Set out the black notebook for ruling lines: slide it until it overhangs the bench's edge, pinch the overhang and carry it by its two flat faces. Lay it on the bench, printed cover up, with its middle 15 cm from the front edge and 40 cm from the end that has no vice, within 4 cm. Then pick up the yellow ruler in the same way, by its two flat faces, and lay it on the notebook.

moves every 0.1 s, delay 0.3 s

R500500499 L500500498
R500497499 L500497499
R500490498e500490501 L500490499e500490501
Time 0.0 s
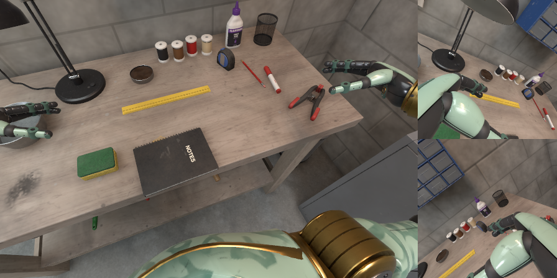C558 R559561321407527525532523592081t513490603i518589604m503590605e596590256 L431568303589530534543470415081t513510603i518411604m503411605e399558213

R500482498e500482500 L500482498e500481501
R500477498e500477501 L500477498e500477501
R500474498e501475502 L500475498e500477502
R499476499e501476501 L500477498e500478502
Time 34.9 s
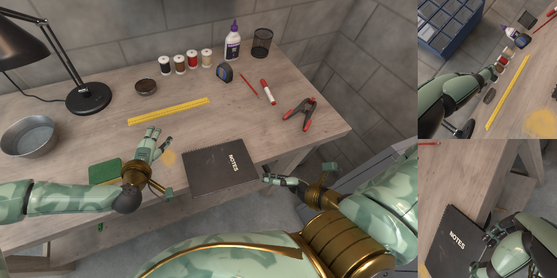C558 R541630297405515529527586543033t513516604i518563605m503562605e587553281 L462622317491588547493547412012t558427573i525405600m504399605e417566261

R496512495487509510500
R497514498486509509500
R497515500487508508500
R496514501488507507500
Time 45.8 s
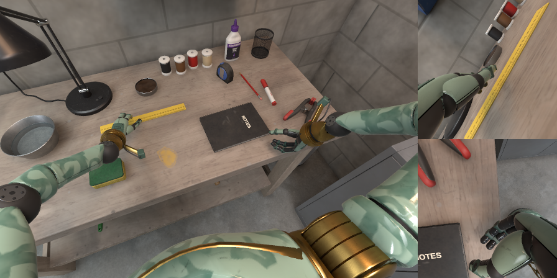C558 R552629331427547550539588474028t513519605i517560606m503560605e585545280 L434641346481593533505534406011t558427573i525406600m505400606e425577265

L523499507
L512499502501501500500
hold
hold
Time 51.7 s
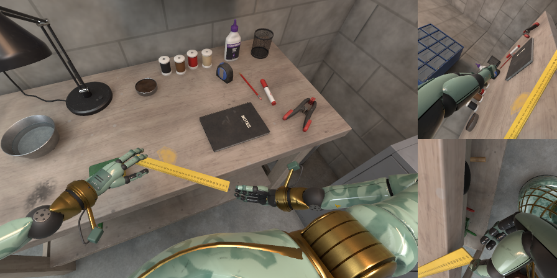C558 R524643294403503525503600499026t513520605i517559606m504559605e596575271 L450620300517588545447547429012t558427573i525405600m505399605e398567227

R499500498
hold
hold
R493499501500500499500
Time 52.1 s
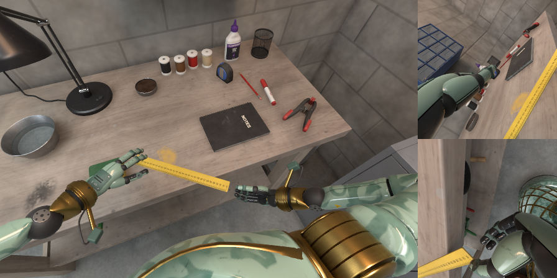C558 R524643294403503525503600499026t513520605i517559606m504559605e596575271 L450620300517588545447547429012t558427573i525405600m505399605e398567227

R486499503500499499500t500503500i500497500m500497500
R481499504500499499500t500510498i500493498m500497499
R479499505500499499500t500503500i500498500m500497500
R482499503t501511497i500492498m500496499
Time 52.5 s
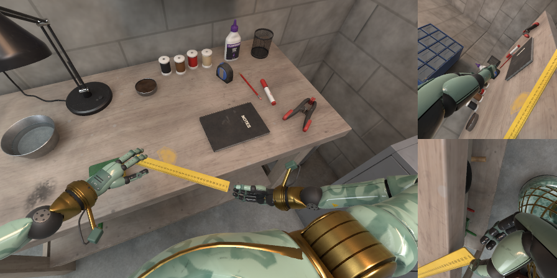C558 R522643295403504525504600499026t513520605i517559606m504559605e596576270 L450621300517588545447547429012t558427573i525405600m505399605e398567227

R488499501t500498501i500502501m500501501
Rt499496501m500501501
R499500499
hold
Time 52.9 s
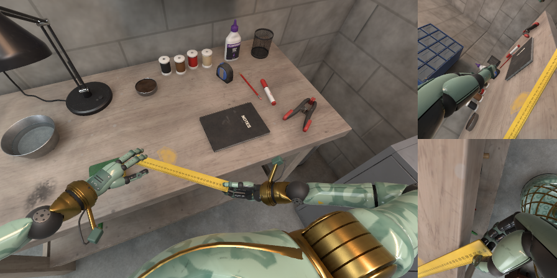C558 R514643297403505523505600499012t514529603i517552604m504554605e595585268 L450621300517588545447547429012t558427573i525405600m505399605e398567227

Rt500505500i500494500m500494500
hold
Rt500505500i500494500m500494500
Rt500505500i500494500m500494500
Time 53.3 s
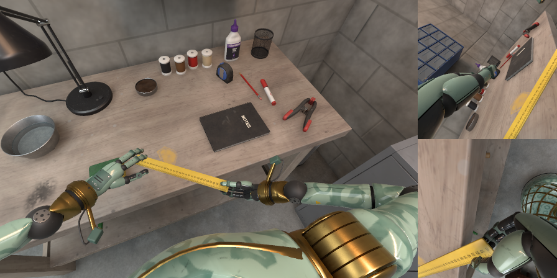C558 R513643297403505523505600499020t513523605i517556606m504556606e594587267 L450621300517588545447547429012t558427573i525405600m505399605e398567227

Rt500504500i500494500m500494500
Rt500505500i500493499m500494499
Rt500505500m500495499
Rt501507498i500494498
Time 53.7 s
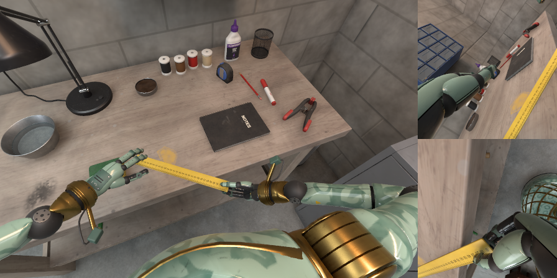C558 R513643297403505523505600499007t513529605i517549606m504549606e594587267 L450621300517588545447547429012t558427573i525405600m505399605e398567227

Rt503523489i499485493m500493496
Rt505535478i498476486m501488492
R500497499t506537474i498473483m501486491
R501493499501499501500t506537475i499472483m502486492
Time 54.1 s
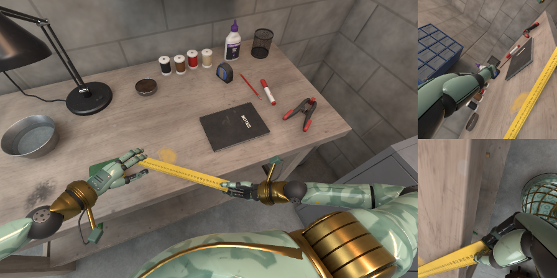C558 R513643297403505523505600499000t513532605i518544606m503544606e594587267 L450621300517588545447547429012t558427573i525405600m505399605e398567227

R502487500501499502500t505536476
R502481501501500504500
R502480501501500504500
R502484500501500504500
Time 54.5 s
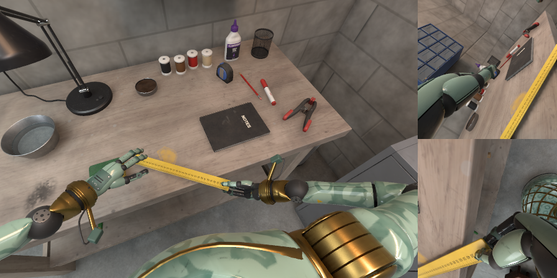C558 R513641298403504523504600499000t514535604i517544606m503543605e595585268 L450621300517588545447547429012t558427573i525405600m505399605e398567227

R501490499
hold
hold
hold
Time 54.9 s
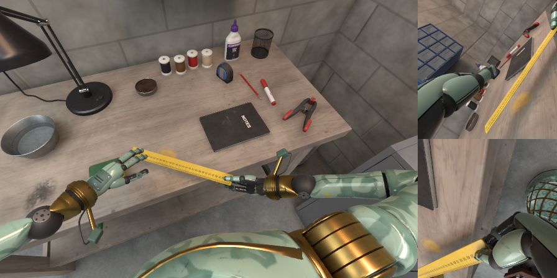C558 R514634299403499523499600501000t514534604i517543605m503543605e595577271 L450621300517588545447547429012t558427573i525405600m505399605e398567227

hold
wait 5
R500499498500502501500e502507492 Li501492497m500492496
R504499500500505501500e504509487 Li502482489m500480489
R511500503499510499500e507513473 Li503477483m500475482
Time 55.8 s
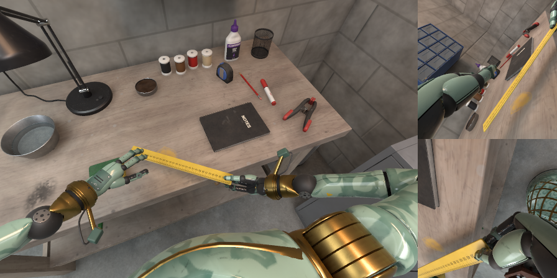C558 R514633299403498523499600501000t514534604i517543605m503543605e595576271 L450621300517588545447547429012t558427573i525405600m505399605e398567227

R518500506499516498500e508518458 Li502481482m500479481
R521499507500518498500
R520499508500518499500
R519501508499519499500
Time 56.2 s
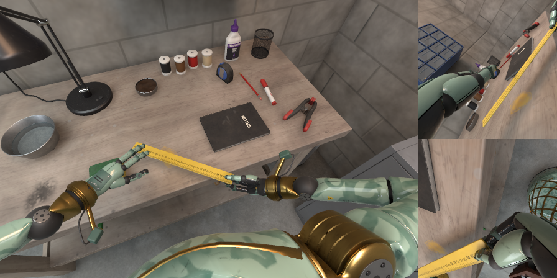C558 R516633300405499530498600500000t514534604i517543605m503543605e597579265 L450621299517588545447547429030t558427573i527388590m505380595e399567226

R518501509499519499500t504537476
R517500509499519499500
R517500508499518499500e487517475
R518501508499518498500e489513483
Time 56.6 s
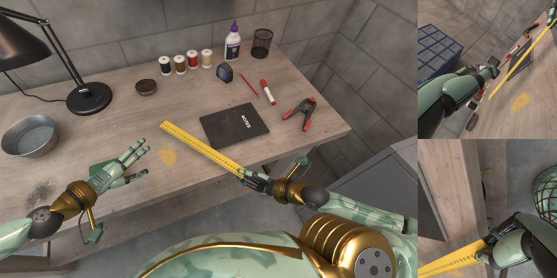C558 R524634304415501552500600499000t514534604i517543605m503543605e597588245 L450620300517588545447547429041t558427573i528378578m505369583e398567227

R517501508499519498500e489513488
R516502508500516499500e491511492
R514504507500512500500e495507497
R511508505499508499500e499503503
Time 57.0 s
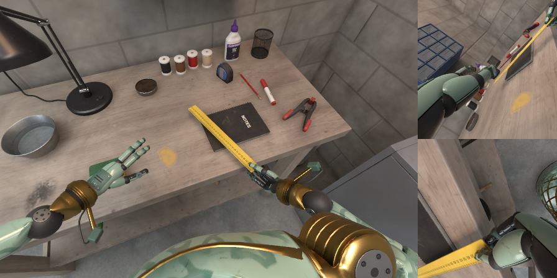C558 R533634309433504574502600496000t513534604i517543605m503543605e591595234 L450621300517588545447547429041t558427573i528378578m505369582e398567227

R509511504e503499508
R507510503e505497509
R504507501499500500500t503536477i497473484m501488493e504497507
R502504499t500519492i499486494m501494497e503497506
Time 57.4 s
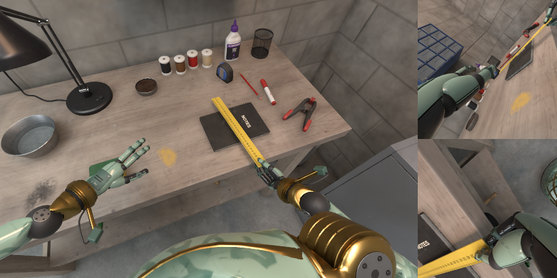C558 R541636313451506587503600494000t513534604i517543605m503543605e589598232 L450621300517588545447547429041t558427573i528378578m505369582e398567227

R501501499t500499500i500501500m499500500e503497505
R501499499t500499500i500502500m499501500e503497504
Rt500498500i501503500m499503500e502497503
R500499498t500497499i500503499m500504499
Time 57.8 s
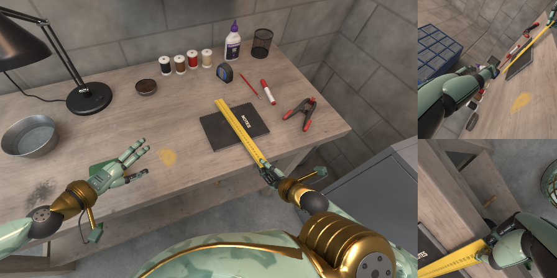C558 R543640314452507587503600493000t513534604i517543606m504543605e591597235 L450621300517588545447547429041t558427573i528378578m505369582e398567227

R501499497t500492499i500509499m500510499
R502499495t500493500i500508500
R504500493m500505500
R507500489t500499501
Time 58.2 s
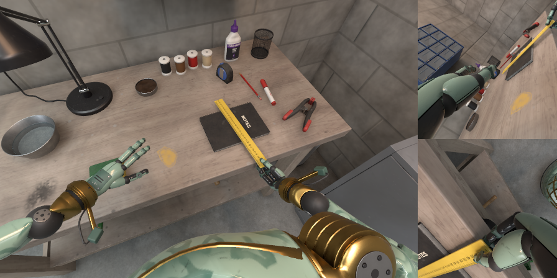C558 R543640314452507587503600493002t513531604i517546606m503546606e592596236 L450621300517588545447547429041t558427573i528378578m505369582e398568227

R511499485500499499500t500499500m501501500
R519496486499498498500t500491500i500509500m501509500
R528493492497496498500t500483500i500518500m500518501
R531490498496495498500t500483500i500517500m500517501
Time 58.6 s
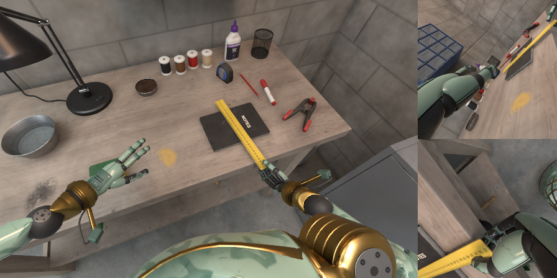C558 R545639311452507587503600493017t513524604i517554605m503554605e592593233 L450621300517588545447547429041t558427573i528378578m505369582e398568227

R529489503496494497500m500510500
R527489505497494497500
R521491504497496498500
R516493502498497498500
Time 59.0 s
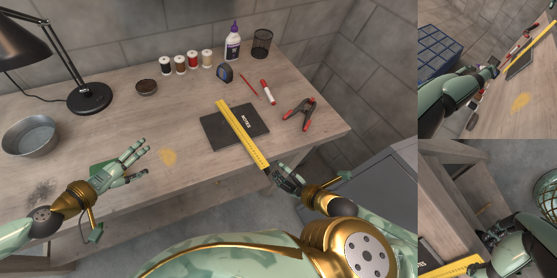C558 R554637308448512585506599490041t513513605i517567606m503567606e598576236 L450621300517588545447547429041t558427573i528378578m505369582e398568228

R510495500
R503498499500500500500
hold
hold
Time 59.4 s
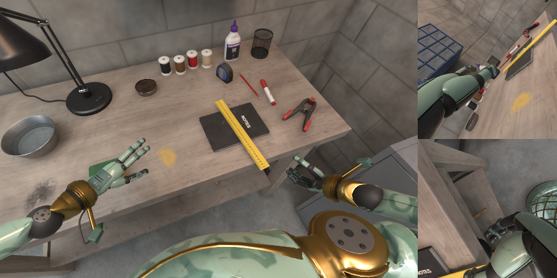C558 R564633309442518579511598485055t513506604i517573606m504573605e599559246 L450621300517588545447547429041t558427573i528378578m505369582e398568227

hold
hold
L500500500
R500500499 L500500501
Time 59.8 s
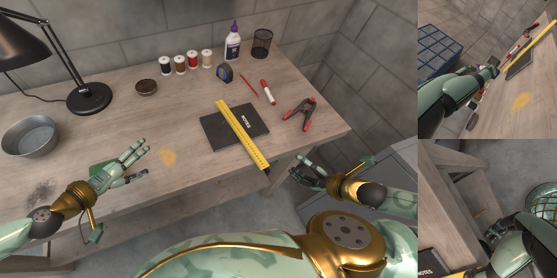C558 R566633310441519579511598485055t513505604i517573606m504573605e599558247 L450621300517588545447547429041t558427573i528378578m505369582e398568227

hold
hold
hold
hold
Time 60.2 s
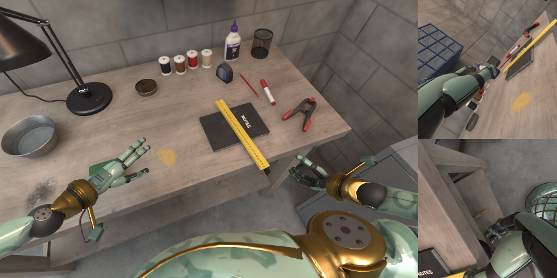C558 R566633310441519579511598485055t513505604i517573606m504573605e599558247 L450621300517588545447547429041t558427573i528378578m505369582e398568228

hold
hold
hold
hold
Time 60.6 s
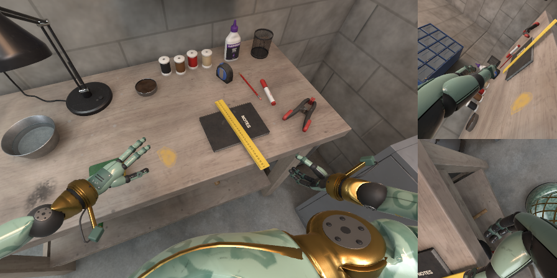C558 R566633310441519579511598485055t513505604i517573606m504573605e599558247 L450621300517588545447547429041t558427573i528378578m505369582e398568228

hold
hold
hold
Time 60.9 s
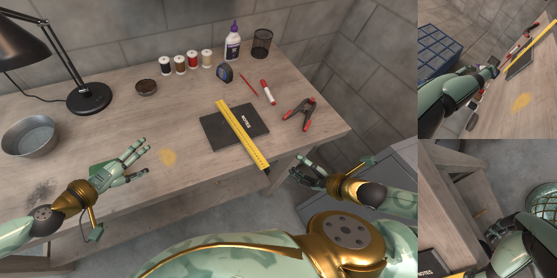C558 R566633310441519579511598485055t513505604i517573606m504573605e599558247 L450621300517588545447547429041t558427573i528378578m505369582e398568228

hold
hold
hold
hold
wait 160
done
